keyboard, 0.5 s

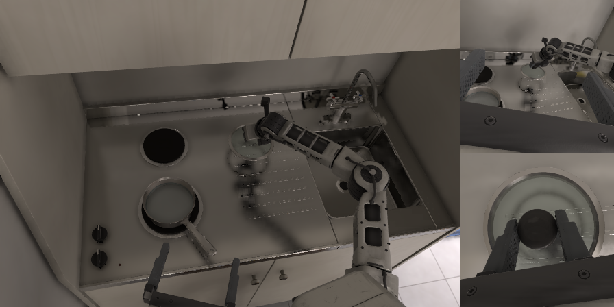R 158 940 727, -16 85 50, 95 0 31, 40. L 0 594 188, 19 10 98, 98 0 -19, 110. Camera 1039, 7 82 56, 100 -9 0

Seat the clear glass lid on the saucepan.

R> a81 r44 s75 q11 x10
